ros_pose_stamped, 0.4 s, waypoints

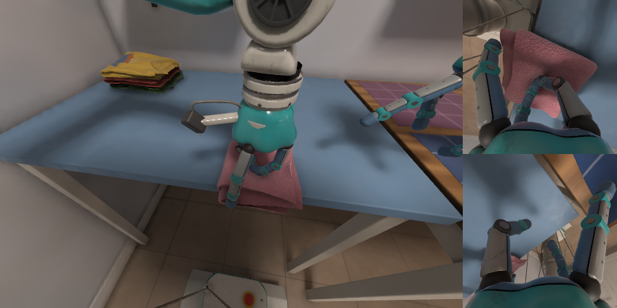R 370 -249 892, 1 1 -100, -100 2 -1, 41, tips 0 -27 123, 92 0 112, 0 27 123, -96 0 108. L 329 -5 822, 0 -1 -100, 43 90 0, 0, tips 0 2 122, 76 0 122, 0 -5 123, -75 0 122. Base. Head 9 46. Camera 156 12 1030, 69 10 -72, 15 -99 0
right_pose: {position: {x: 0.3703, y: -0.2486, z: 0.8916}, orientation: {x: -0.702, y: 0.712, z: 0.001, w: 0.005}}
right_gripper: {position: 0.0405}
right_thumb: {thumb_x: 0.0000, thumb_y: -0.0269, thumb_z: 0.1228}
right_index: {index_x: 0.0920, index_y: 0.0000, index_z: 0.1122}
right_middle: {middle_x: 0.0000, middle_y: 0.0270, middle_z: 0.1228}
right_ring: {ring_x: -0.0962, ring_y: 0.0000, ring_z: 0.1084}
left_pose: {position: {x: 0.3291, y: -0.0049, z: 0.8223}, orientation: {x: 0.221, y: 0.975, z: -0.003, w: 0.003}}
left_gripper: {position: 0.0000}
left_thumb: {thumb_x: 0.0000, thumb_y: 0.0021, thumb_z: 0.1221}
left_index: {index_x: 0.0757, index_y: 0.0000, index_z: 0.1217}
left_middle: {middle_x: 0.0000, middle_y: -0.0047, middle_z: 0.1228}
left_ring: {ring_x: -0.0753, ring_y: 0.0000, ring_z: 0.1218}
base: {forward: 0.0000, left: 0.0000, turn_left: 0.000}
head: {pan: 0.151, tilt: 0.801}

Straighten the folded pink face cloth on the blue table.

right_thumb: {thumb_x: 0.0000, thumb_y: -0.0271, thumb_z: 0.1227}
right_index: {index_x: 0.0960, index_y: 0.0000, index_z: 0.1082}
right_ring: {ring_x: -0.0963, ring_y: 0.0000, ring_z: 0.1083}
left_pose: {position: {x: 0.3146, y: -0.0045, z: 0.8204}, orientation: {x: 0.221, y: 0.975, z: -0.003, w: 0.001}}
left_thumb: {thumb_x: 0.0000, thumb_y: -0.0196, thumb_z: 0.1054}
left_index: {index_x: 0.0757, index_y: 0.0000, index_z: 0.1214}
left_middle: {middle_x: 0.0000, middle_y: 0.0276, middle_z: 0.0944}
left_ring: {ring_x: -0.0757, ring_y: 0.0000, ring_z: 0.1220}
